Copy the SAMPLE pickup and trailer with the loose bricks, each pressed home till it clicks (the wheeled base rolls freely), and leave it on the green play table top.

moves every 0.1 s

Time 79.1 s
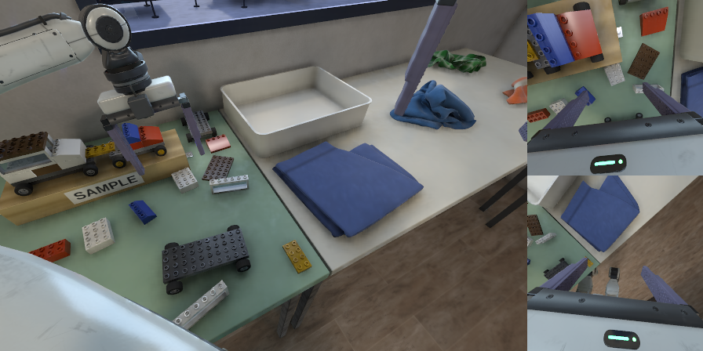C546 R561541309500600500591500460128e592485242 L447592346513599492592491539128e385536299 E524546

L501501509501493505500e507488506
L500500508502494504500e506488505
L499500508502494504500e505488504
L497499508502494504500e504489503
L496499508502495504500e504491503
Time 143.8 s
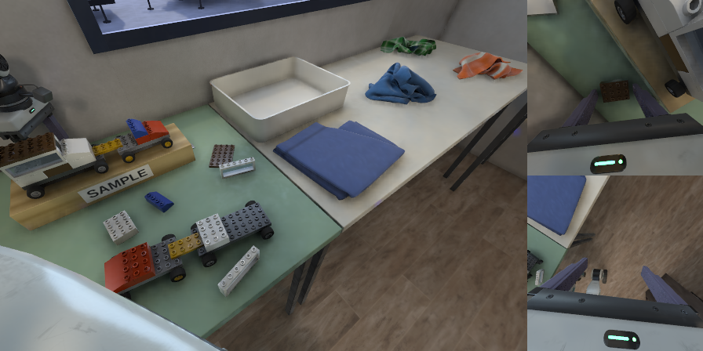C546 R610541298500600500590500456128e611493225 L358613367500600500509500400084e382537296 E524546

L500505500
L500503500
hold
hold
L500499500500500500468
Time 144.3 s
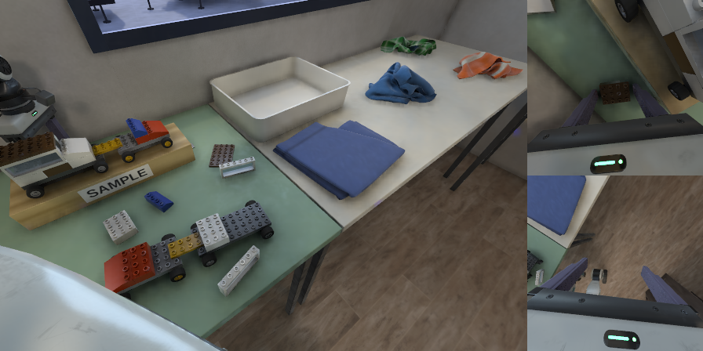C546 R610541298500600500590500456128e611493225 L358614367500600500509500400084e383537296 E524546

hold
L500500500
hold
hold
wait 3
L500494500
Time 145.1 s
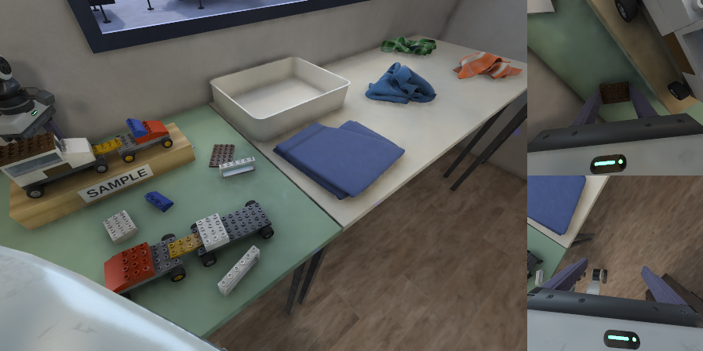C546 R610541298500600500590500456128e611493225 L358614367500600500509500400063e383537296 E524546

L500486500
L500475500
L500466500
L500458500
L501452500
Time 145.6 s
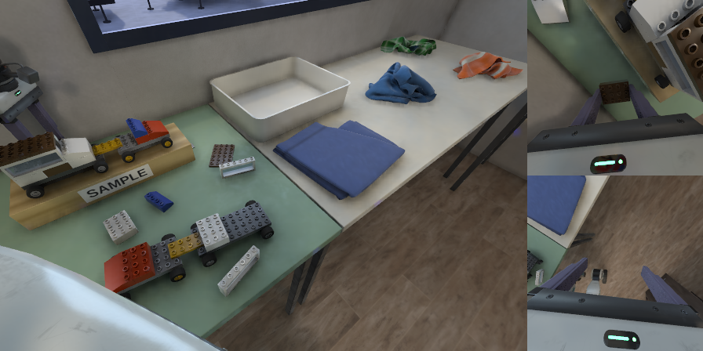C546 R610541298500600500590500456128e611493225 L358599367500600500509500400063e382533295 E524546

L503449500
L507450499
L517455499499499501500
L527462498499498501500
L539472496500497500500e495495494
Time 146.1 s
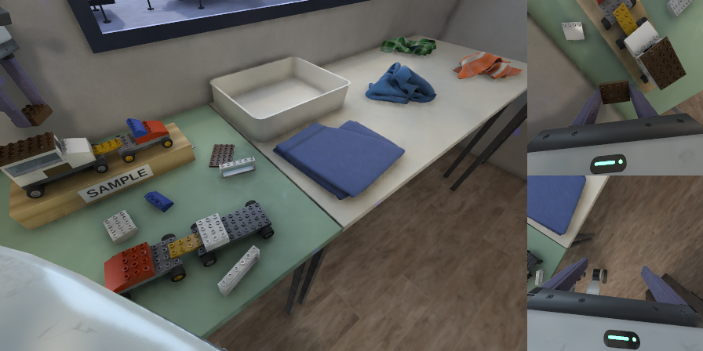C546 R610541298500600500590500456128e611493225 L365574367499600500511500401063e383527296 E524546

L548481494500496499500e494499493
L555491492499495499500e495501493
L561499490499495499500
L563504487499495499500
L562507484499495499500
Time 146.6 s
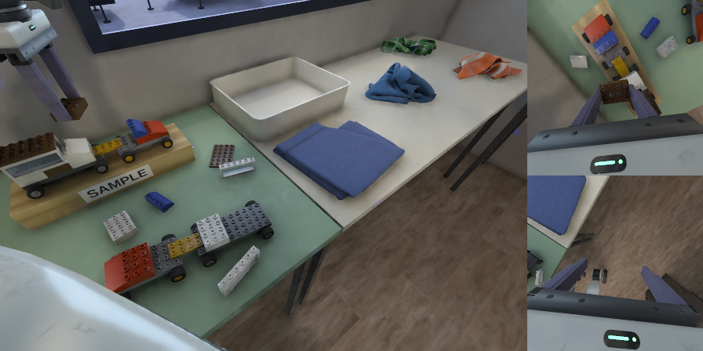C546 R610541298500600500590500456128e611493225 L395569362498600500520501402063e380528293 E524546

L561509483499496498500
L560510481500496498500
L559512479500495498500
L559515477499495499500e507497508
L558518475499495499500e509495510
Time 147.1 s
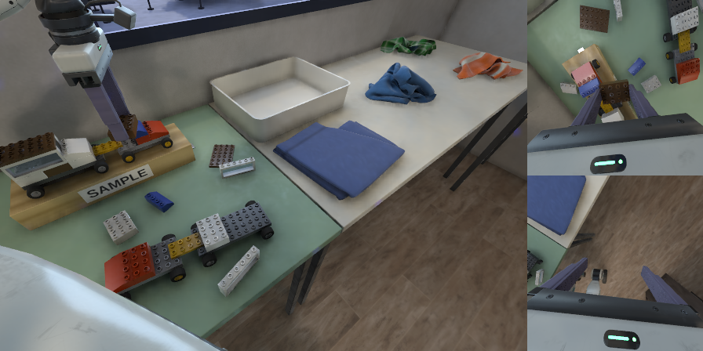C546 R610541298500600500590500456128e611493225 L427575351498600501528501404063e382529295 E524546

L557519473499495499500
L556521470499495498500
L556522468499495498500
L555522466499495499500
L553522465499495499500
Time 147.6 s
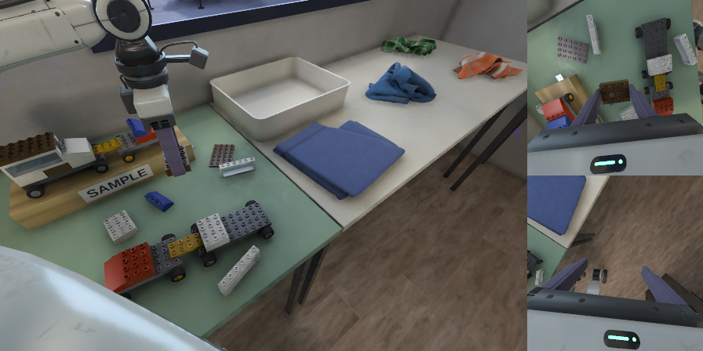C546 R610541298500600500590500456128e611493225 L456585335498600501537501407063e390527303 E524546

L551521464499495499500e525497521
L549519463499496499500e530495522
L542517466499496499500e531497520
L534515471499497499500e527499516
L525512478499498498500
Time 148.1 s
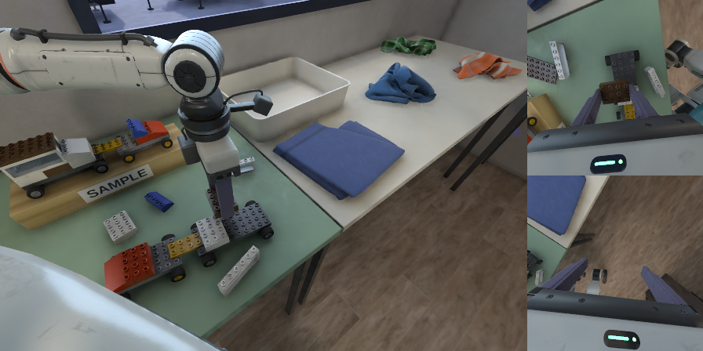C546 R610541298500600500590500456128e611493225 L480595317498600501544501410063e405526314 E524546

L517510485499498499500
L509508492
L503506497
L500503500
hold
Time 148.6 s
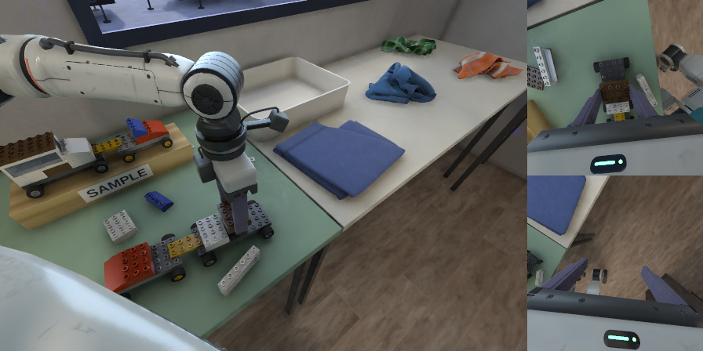C546 R610541298500600500590500456128e611493225 L484598313499600500546500411063e410527316 E524546

L500500500
hold
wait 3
L500507500
L500514500
L499514500
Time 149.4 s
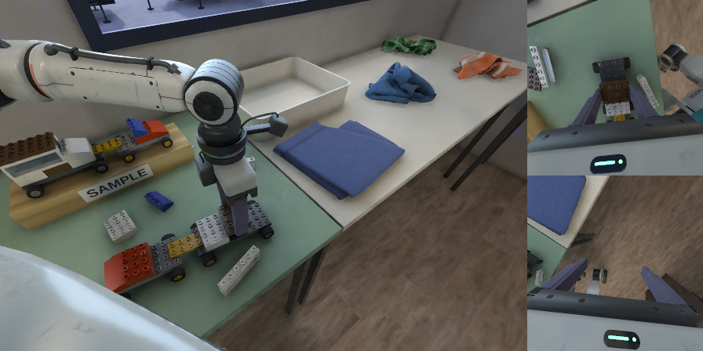C546 R610541298500600500590500456128e611493225 L484600313499600500546500411063e410528317 E524546

L498511500
L499506500
L500503500
L500502500
L500503500
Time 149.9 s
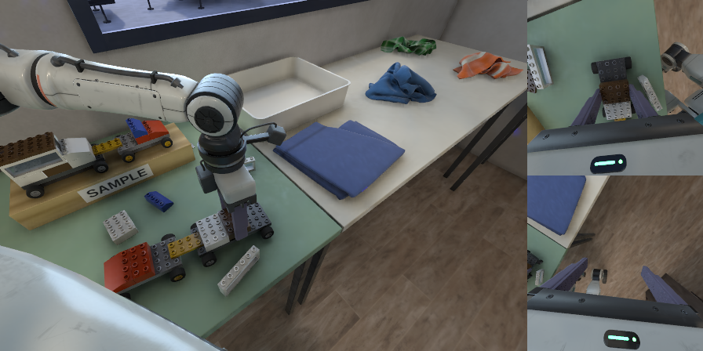C546 R610541298500600500590500456128e611493225 L484605313499600500546500411063e410530317 E524546

L500506500
L500511499
L499517499499500501500
L498522499
L498521498
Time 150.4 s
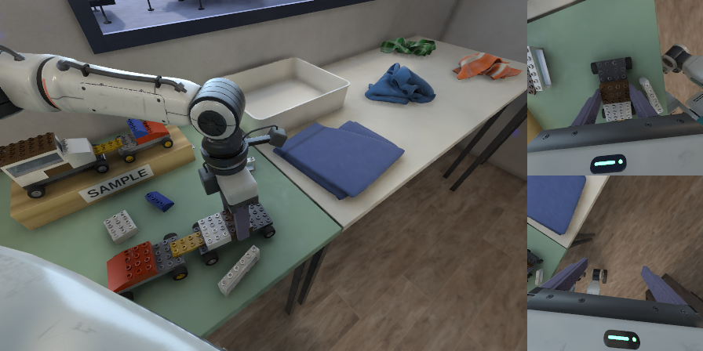C546 R610541298500600500590500456128e611494226 L485606314500600500546500411063e410531318 E524547

L496520498
L496515497
L496509497
L496505498499500500500
L497502498
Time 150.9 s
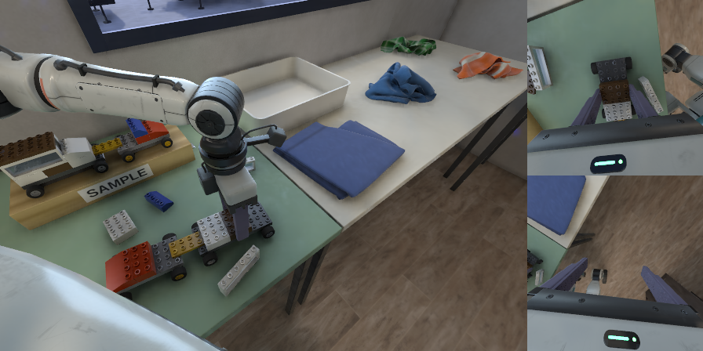C546 R610541298500600500590500456128e611493226 L484606313500600500546500411063e409531317 E524547

L499501499
hold
hold
hold
L500501500500500500513
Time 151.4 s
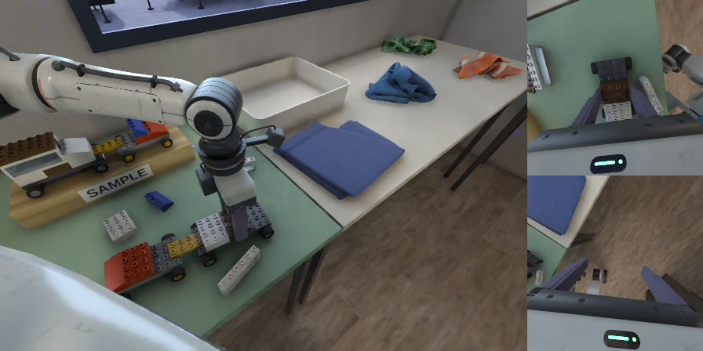C546 R610541298500600500590500456128e611493226 L484606313500600500546500411063e409531317 E524546

hold
hold
hold
hold
hold
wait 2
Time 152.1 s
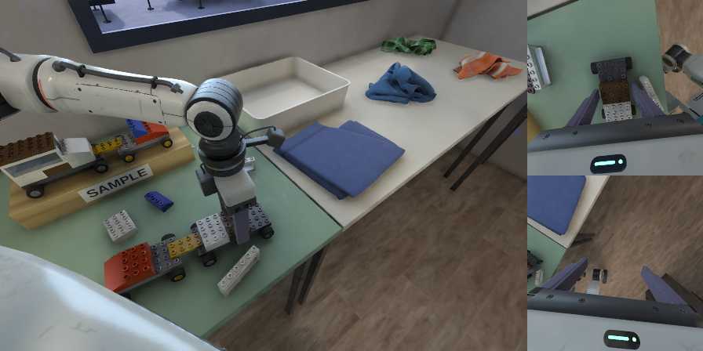C546 R610541298500600500590500456128e611493225 L484606313500600500546500411076e409531317 E524546

L500493500
L500486500e500490499
L500480500
L500479499
L497485500
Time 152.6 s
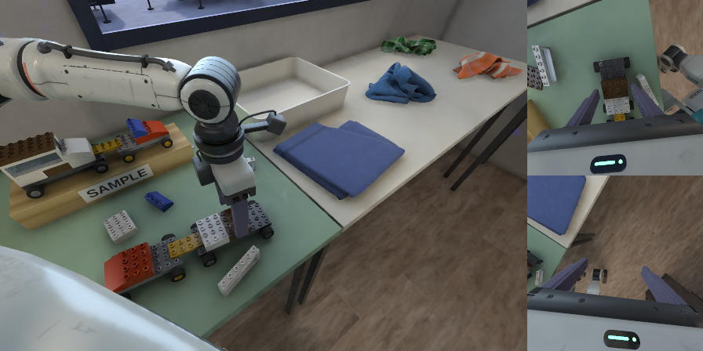C546 R610541298500600500590500456128e611493225 L484598313500600500546500411076e409527316 E524546

L493493501499499500508
L484498501499498500500
L474500501500497501500
L463501501500496501500
L454501502500494500500
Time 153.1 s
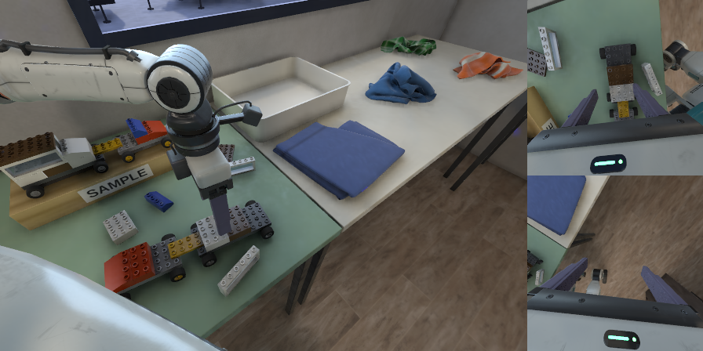C546 R610541298500600500590500456128e611493225 L473597313500600500550500413084e398528310 E524546

L445500502500493500500
L440500501500493500500
L439500501500493501500
L439500502500492501500
L443500502500493501500
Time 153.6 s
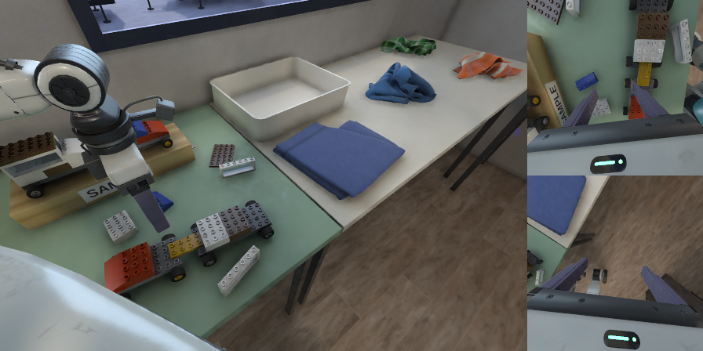C546 R610541298500600500590500456128e611493225 L445597314500600500560500420084e373535282 E524546

L449501502500494501500
L459504502500495501500e489510465
L469507502500496501500e493509475
L480514501500497501500
L490520500
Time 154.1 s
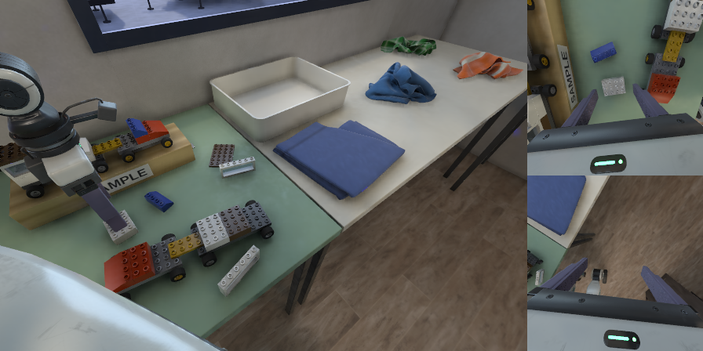C546 R610541298500600500590500456128e611493225 L421600315500600500568499427084e366539264 E524546

L496518500
L499513500
L500507500
hold
hold
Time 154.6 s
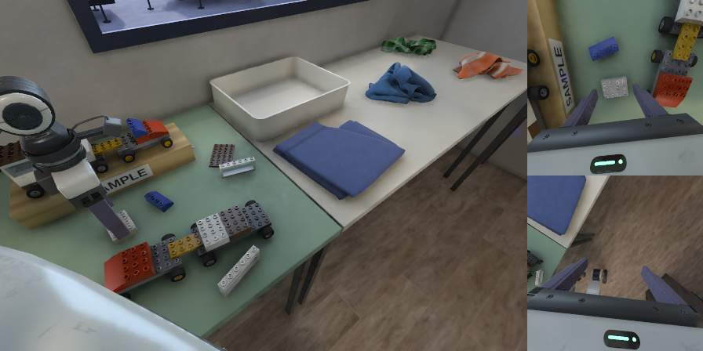C546 R610541298500600500590500456128e611493225 L420606315500600500568500427084e366539263 E524546

L500500500
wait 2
L500507500
L500513500
L500515500
L500513500
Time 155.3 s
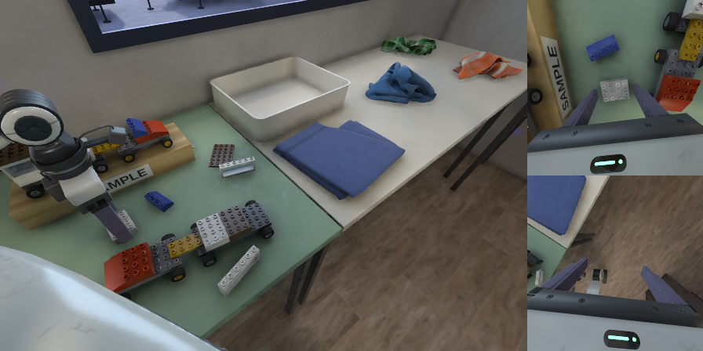C546 R610541298500600500590500456128e611493225 L420611315500600500568500427084e366539263 E524546

L500510500
L500506501
L500504500
hold
L501501500
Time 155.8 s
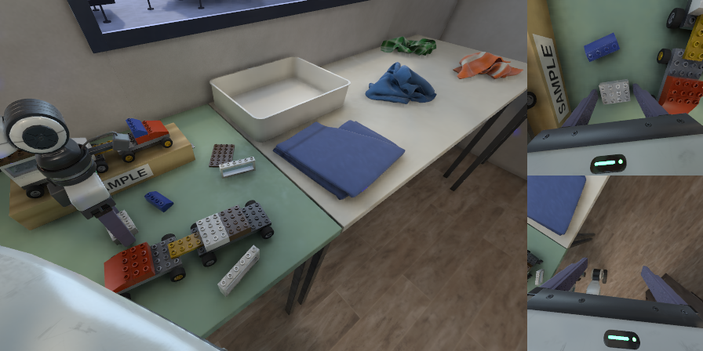C546 R610541298500600500590500456128e611493225 L420614315500600500568500427084e366538264 E524546

L500500500500500500468
L500500500
hold
hold
hold
hold
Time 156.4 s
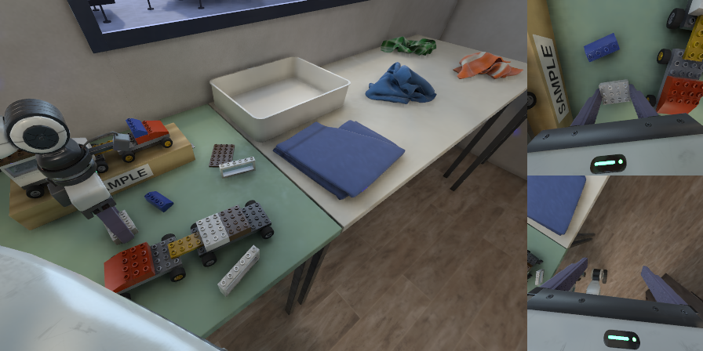C546 R610541298500600500590500456128e611493225 L420614315500600500568500427063e366538264 E524546

hold
hold
L507493500
L516484501500501500500
L526473502500503500500
L536466502500504500500
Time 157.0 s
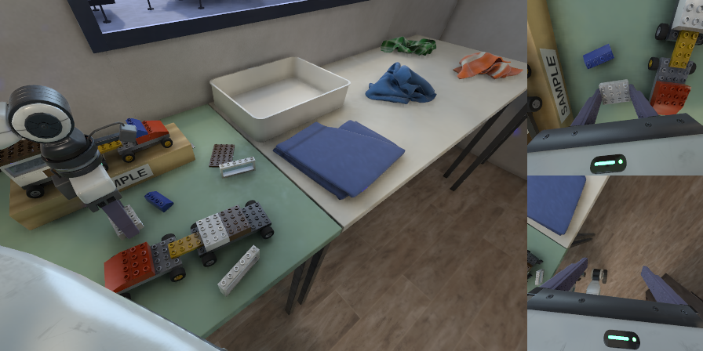C546 R610541298500600500590500456128e611493225 L427607315500600500567500426063e368538269 E524546

L546468502500505500500
L553475503499506500500
L557485503499506500500e533484555
L559493503500506499500e539481552
L560497503501506499500
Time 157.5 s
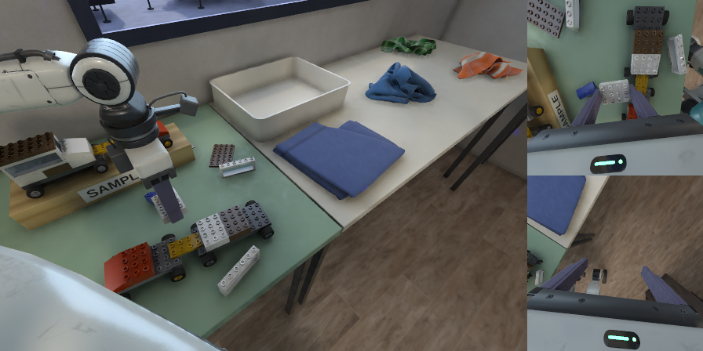C546 R610541298500600500590500456128e611493225 L455596317499600500559500419063e383530297 E524547

L560500503500506499500
L559501503500506499500
L557501503500506499500
L549500502500506499500
L541500502500505498500e537494515
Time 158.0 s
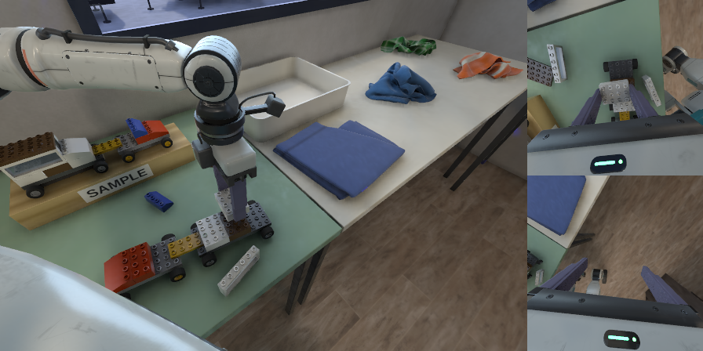C546 R610541298500600500590500456128e611493225 L485596318498600500549500413063e411525317 E524546

L530502502500503498500
L520503501500502499500
L510506501
L503508501
L500506500
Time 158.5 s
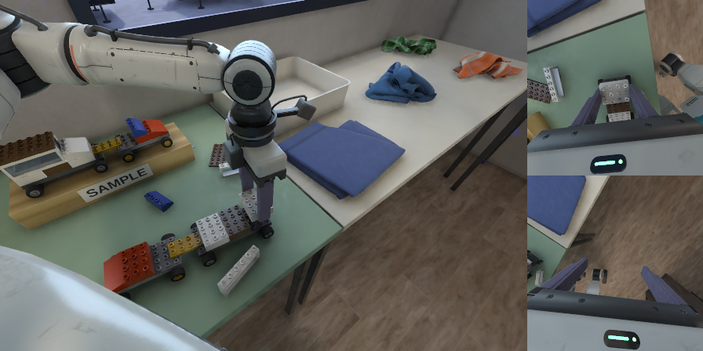C546 R610541298500600500590500456128e611493225 L495598319500600499546500411063e420525320 E524546

hold
hold
hold
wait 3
L499508500
L499515500501500500500
